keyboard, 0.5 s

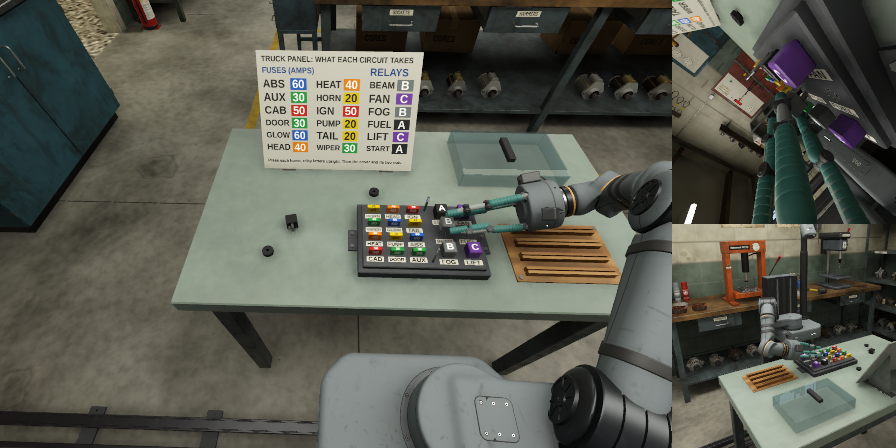R 262 561 425, -95 30 2, 30 95 -1, 32. Base. Head 2 54. Camera 647, 0 81 59, 100 0 0

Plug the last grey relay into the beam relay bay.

> f11 s1 x9
